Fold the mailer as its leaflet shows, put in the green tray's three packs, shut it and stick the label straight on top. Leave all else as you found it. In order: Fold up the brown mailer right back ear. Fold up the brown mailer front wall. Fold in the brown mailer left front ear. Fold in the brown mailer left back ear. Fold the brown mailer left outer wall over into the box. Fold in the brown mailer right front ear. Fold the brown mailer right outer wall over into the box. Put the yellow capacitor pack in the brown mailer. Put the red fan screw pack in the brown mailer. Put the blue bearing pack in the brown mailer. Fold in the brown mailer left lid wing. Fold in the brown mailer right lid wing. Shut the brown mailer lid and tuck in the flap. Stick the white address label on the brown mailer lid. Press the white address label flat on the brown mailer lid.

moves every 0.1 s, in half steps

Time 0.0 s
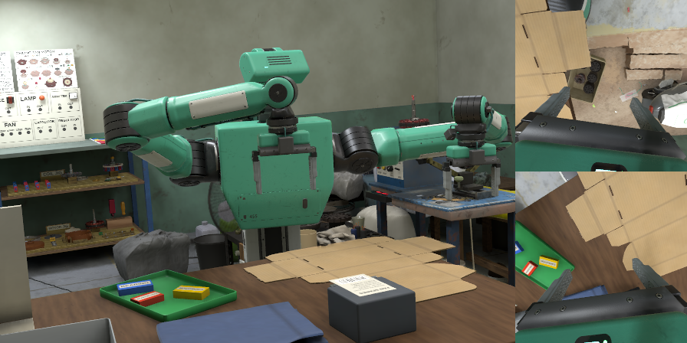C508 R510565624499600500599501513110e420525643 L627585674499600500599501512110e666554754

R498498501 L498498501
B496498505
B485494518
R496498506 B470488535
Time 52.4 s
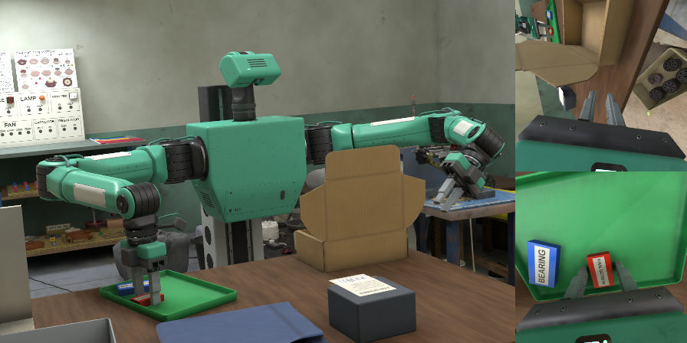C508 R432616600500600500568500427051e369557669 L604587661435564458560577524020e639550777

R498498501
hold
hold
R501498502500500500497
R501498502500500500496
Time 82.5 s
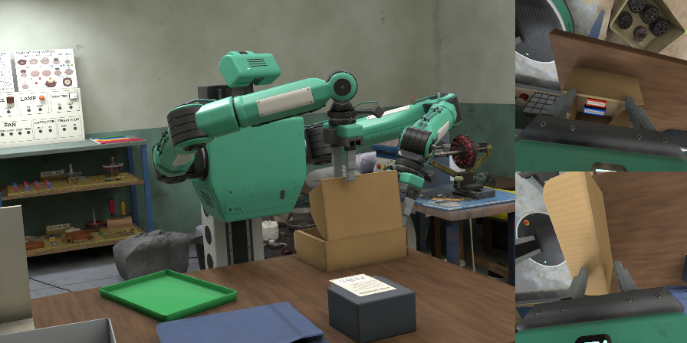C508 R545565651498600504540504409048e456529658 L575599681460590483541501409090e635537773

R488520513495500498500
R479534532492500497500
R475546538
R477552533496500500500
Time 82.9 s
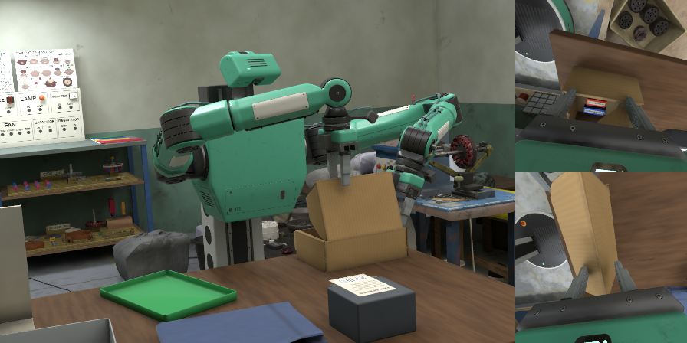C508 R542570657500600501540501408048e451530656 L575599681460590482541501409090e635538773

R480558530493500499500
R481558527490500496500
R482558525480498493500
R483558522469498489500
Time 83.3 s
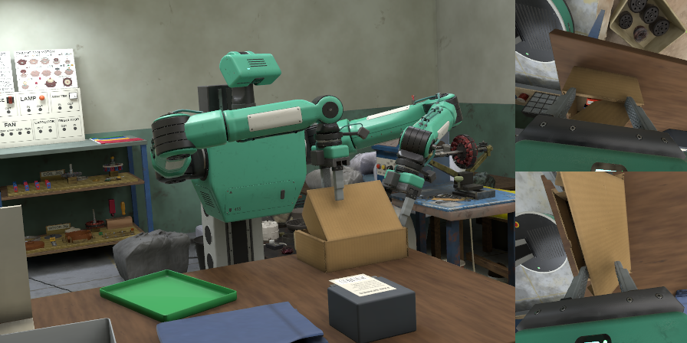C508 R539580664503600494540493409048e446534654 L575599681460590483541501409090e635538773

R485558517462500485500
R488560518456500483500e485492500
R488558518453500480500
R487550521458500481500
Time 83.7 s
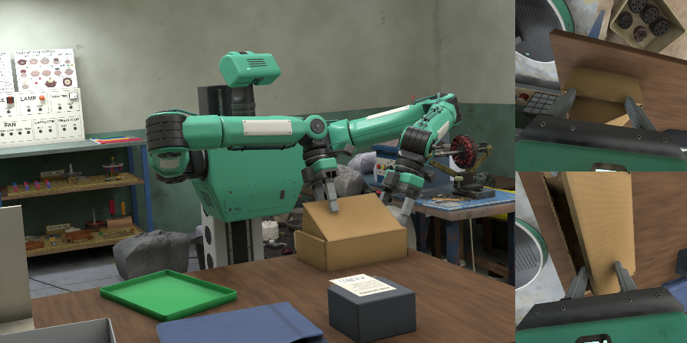C508 R536591669516592464537460416049e442532654 L575599681460590483541501409090e635538773

R491530515473500487500
hold
hold
hold
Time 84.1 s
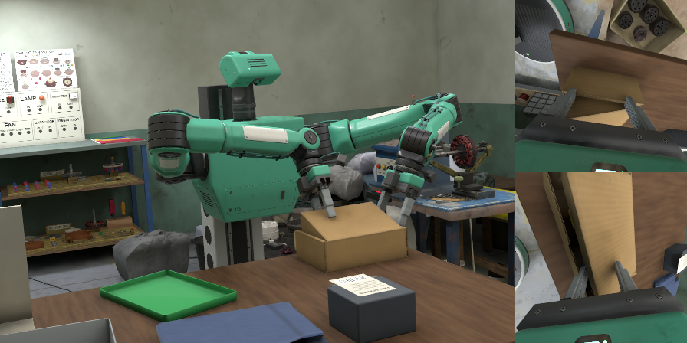C508 R536595671521586453534448422049e443532654 L575599681460590483541501409089e635538773

R493504509513498505511 L498530501
R490506517526498511500
R490506523532496515500
R491506521533496517500
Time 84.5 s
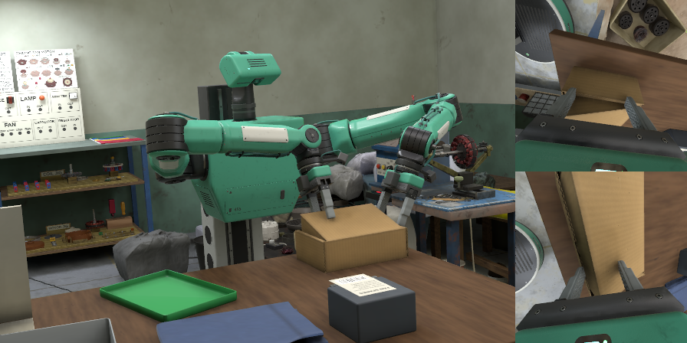C508 R534595674516593466538462416060e442534654 L575599681460590483541501409090e635538773

R494506518532498515500
R496506510532500515500
R498508505532500515500
R499510503532498515500
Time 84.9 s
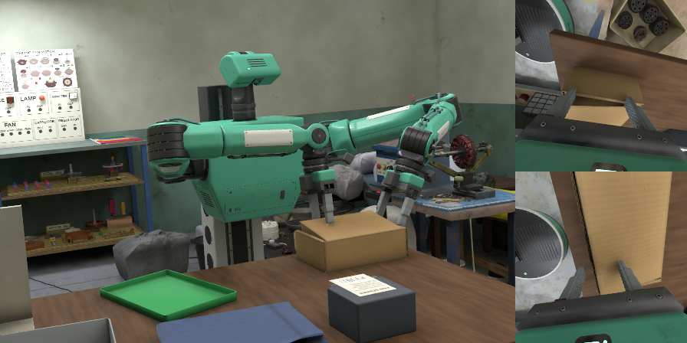C508 R533596676507599485542484411060e443538653 L575599681460590483541501409090e635538773

R498516501532498515500
R500522500529500514500 L499528503
R500516500518500508500 L499516503
R500504500 L500500504500496496500
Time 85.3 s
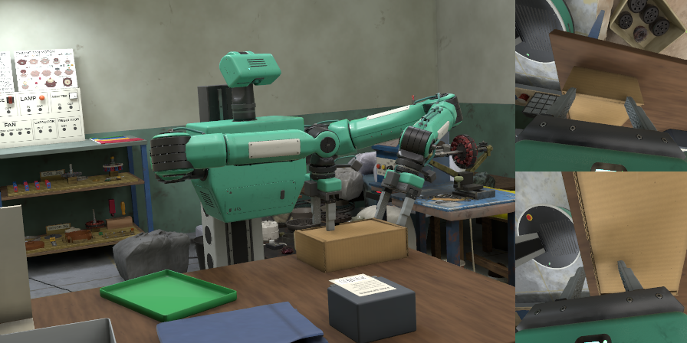C508 R533599677496600507543508410060e445544652 L575599681460590483541501409090e635537773

R500490500 L500484504
R498478501e499482503 L498472505
R498478501e499482503 L497474503
R496488502e503496501 L497488503499498498500
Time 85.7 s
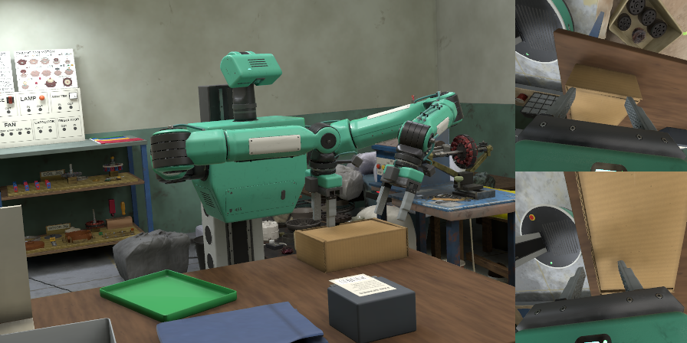C508 R533596676496600508543509410060e444541652 L576595681462591482542500409090e635536774

Re502504499
hold
hold
hold
hold
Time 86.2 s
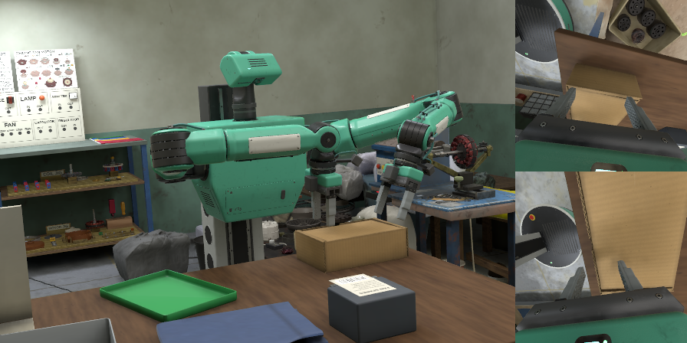C508 R533596676496600508543509410060e445541652 L576595681462591482543500410090e635535774

hold
hold
R497474482495500498468 L501482502500500500460
R497450456490502496500 L504464500500500500460
R497460424482502492500 L513456499500502500460
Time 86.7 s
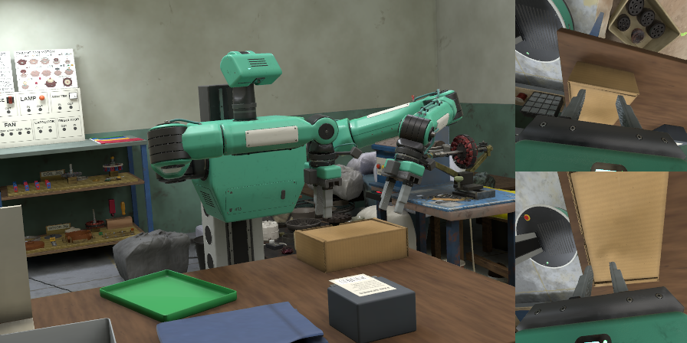C508 R533590670499600503542503409028e443538653 L577591681462591482543500410050e635535775

R496490400477500490500 L515462500500504500464e497488503
R495506388476500488500 L511478500
R495506388475502486500
R495506388473502487500 L498498501
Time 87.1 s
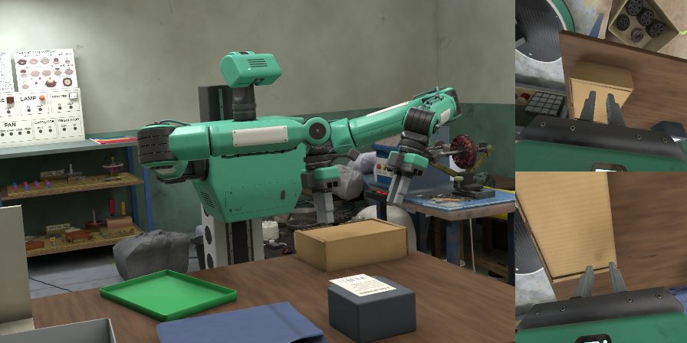C508 R533591647507599485541484410028e437538652 L579587681462591483541500409020e635533776

R495504388471500488500
R495506388471500488500e480506498
R496506389473500487500e486508497
R498504389473502487500e486512497
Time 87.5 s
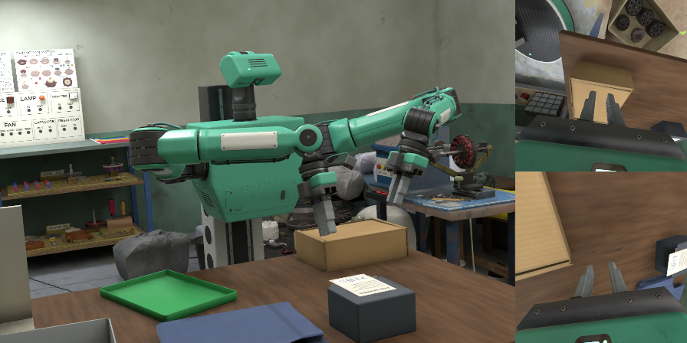C508 R532592623515593467539464415028e432539651 L579587681462591483541500409020e635533776

R496504389473502487500
R496504389473500487500
R496504389473500487500
R496502389473502487500
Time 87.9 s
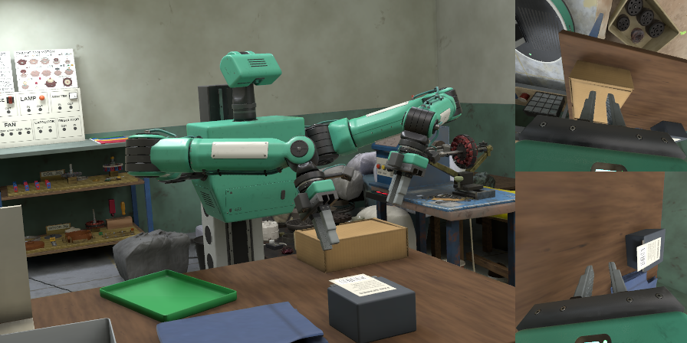C508 R532593599522584450534445424028e429543651 L579587681462591483541500409020e635533776

R496502389473502487500
R498502389473500487500
R497502398474500489500
R498502436484500492500
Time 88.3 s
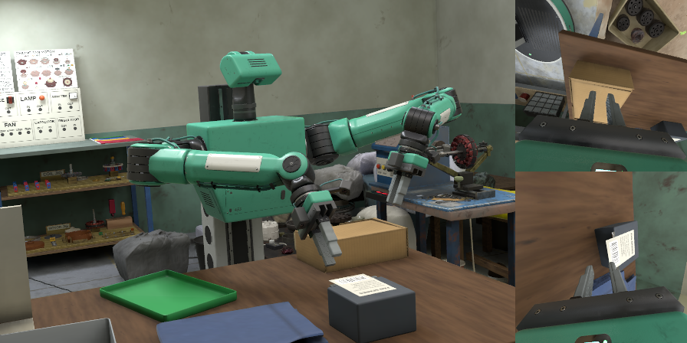C508 R531593579527573437529432433028e430548650 L579587681462591483541500409020e635533776

R500498478
hold
hold
hold
hold
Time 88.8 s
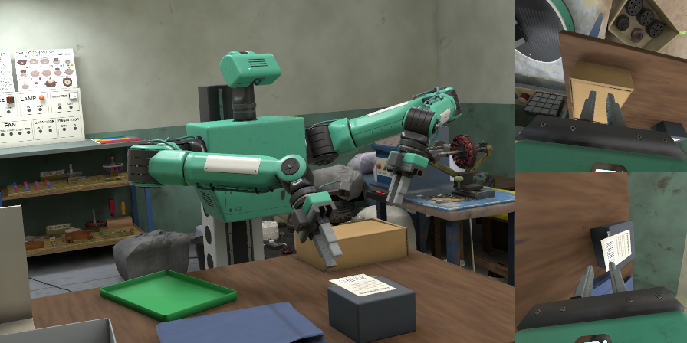C508 R531593576529571435528429435028e430549650 L579587681462591483541500409020e635533776

hold
R502498504
hold
hold
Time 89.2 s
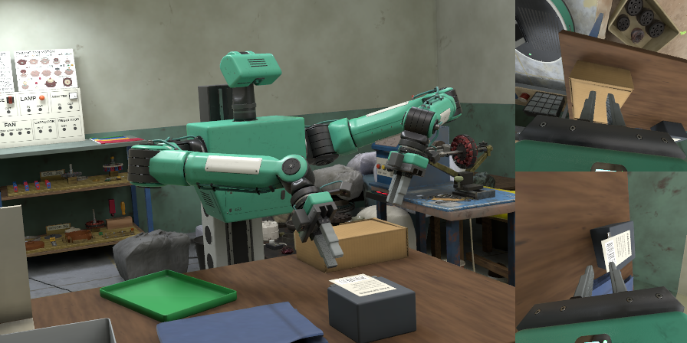C508 R531593576529571435528429435028e431549650 L579587681462591483541500409020e635533776

hold
R508512488
R515526474
R521530466
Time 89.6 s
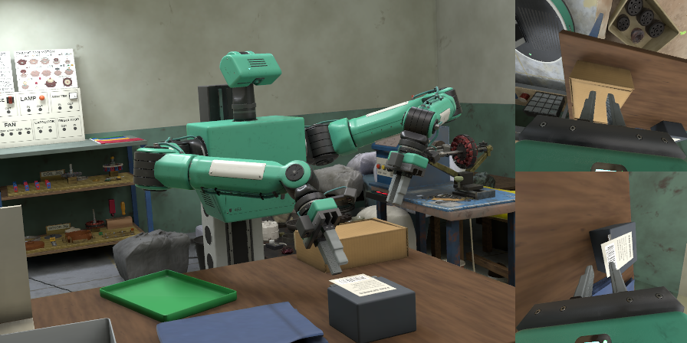C508 R534597572529571436528430435028e434551650 L579587681462591483541500409020e635533776

R518522465
R516512465
R515502468
R509490479
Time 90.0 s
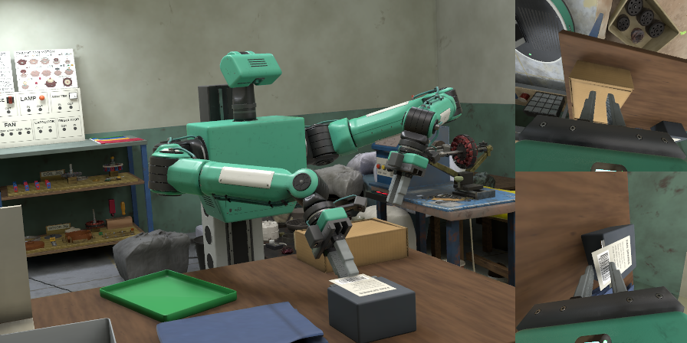C508 R538600565529571436528430435028e442554650 L579587681462591483541500409020e635533776

R503480492
R500474500
R500476500
R498484501
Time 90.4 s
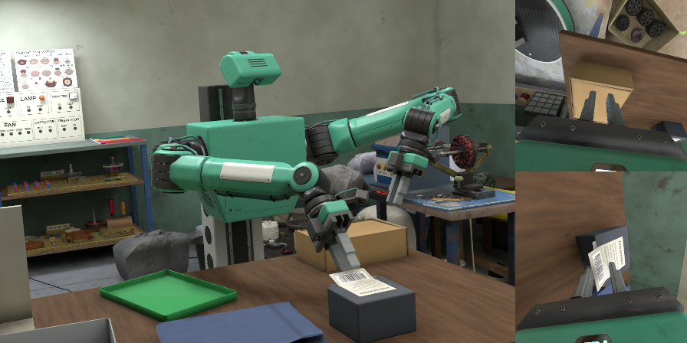C508 R538595564529571436528429435028e444553651 L579587681462591483541500409020e635533776

hold
hold
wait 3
R496496502
hold
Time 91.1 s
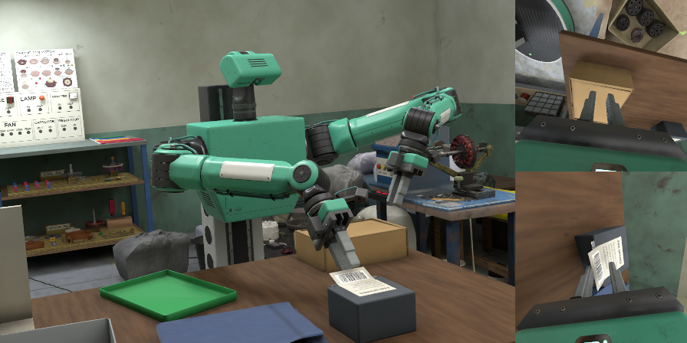C508 R538595564529571435528429435028e444552651 L579587681462591483541500409020e635533776

hold
hold
R499498503500502500472
hold
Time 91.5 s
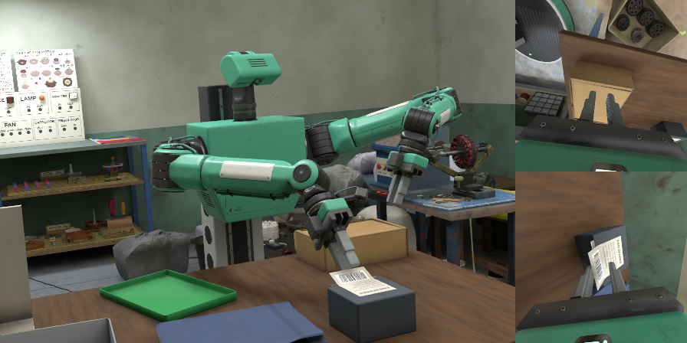C508 R538595564528571435528429435028e444552651 L579587681462591483541500409020e635533776

hold
R496498502
hold
hold
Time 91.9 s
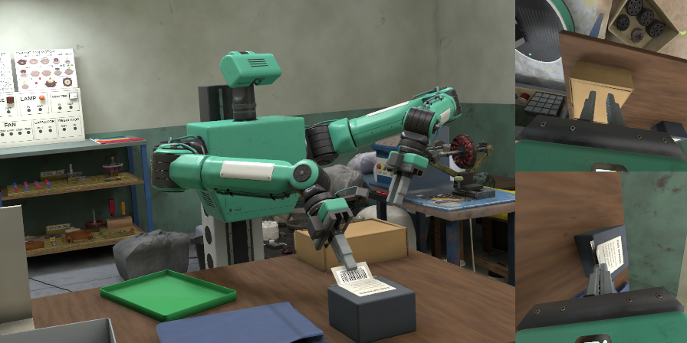C508 R538595564528571435528429435000e444552651 L579587681462591483541500409020e635533776

hold
R497498503500500500500
hold
hold
R500480496
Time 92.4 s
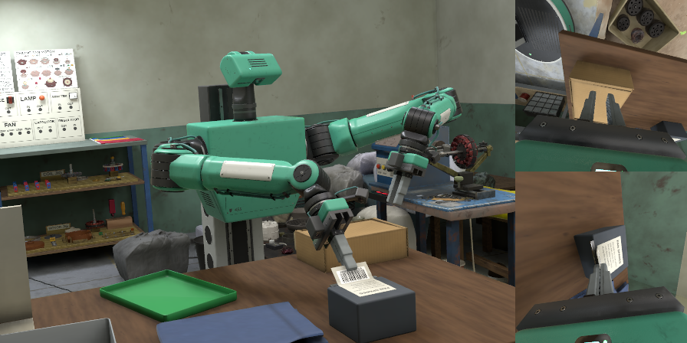C508 R538595564528571435528429435000e444552651 L579587681462591483541500409020e635533776

R505462485
R508446477
R512450476
R509438479
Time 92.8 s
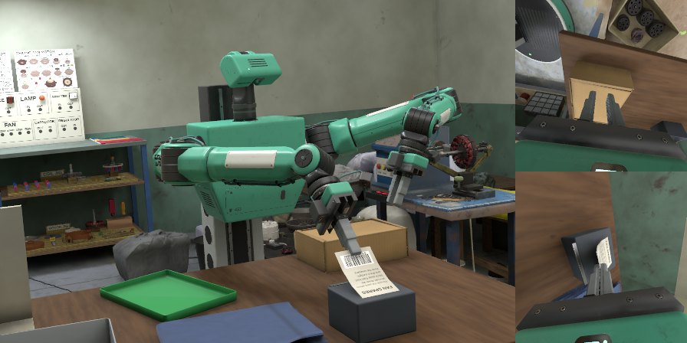C508 R540585559528571435528430435000e450549652 L579587681462591483541500409020e635533776

R505428487
R501428519497500497500
R500440554495500498500
R496464586492500497500e437464493
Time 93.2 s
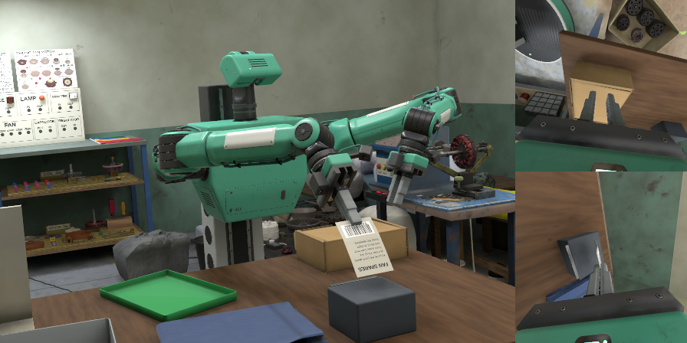C508 R541572563529569434527428436000e449543653 L579587681462591483541500409020e635533776

R498490607492500497500
R498506616492500497500
R498510617492498497500
R498508617491498495500
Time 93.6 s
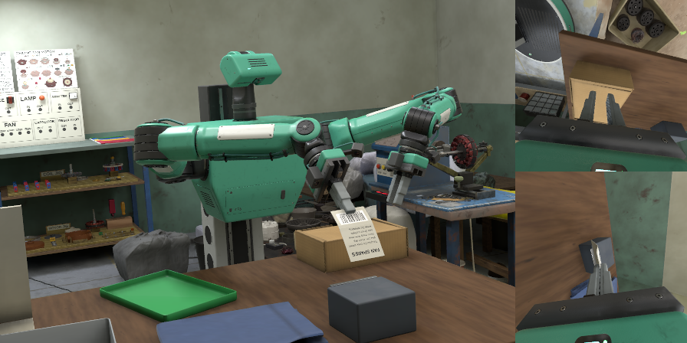C508 R541572589531563429526423442000e435537652 L579587681462591483541500409020e635533776

R498508617491500495500
R498508617492500497500
R499508615492500497500
R500508617492500497500e503490503
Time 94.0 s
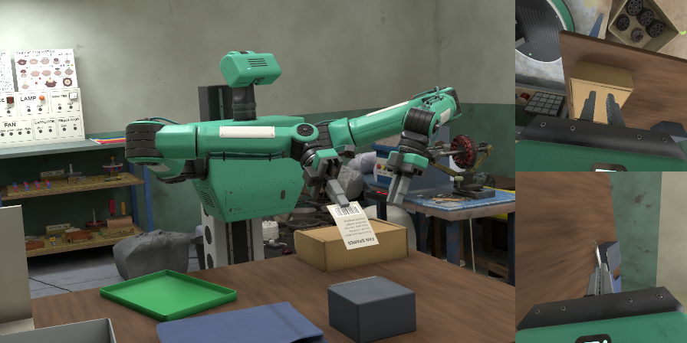C508 R541574613533558425523418447000e430536652 L579587681462591483541500409020e635533776

R498508617492500497500e510490503
R498508617491500495500e519492503
R498508617491500495500
R500508617492500497500
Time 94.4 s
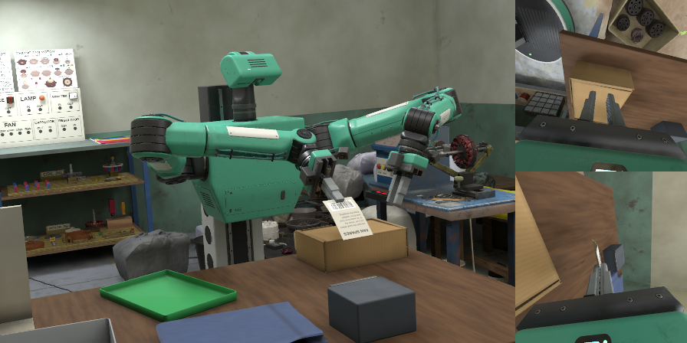C508 R540576634535552422521415452000e433533653 L579587681462591483541500409020e635533776

R500506617492498497500
R498508617492500497500
R498506616490500497500
R500506617490500497500e578486516
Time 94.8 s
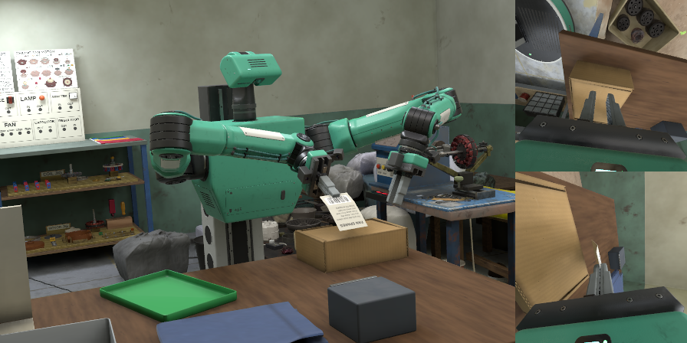C508 R540577661537545419519411459000e444532654 L579587681462591483541500409020e635533776

R499506608492500497500e581460529
R498504570e556460527
R497500525497500499500
R496500502
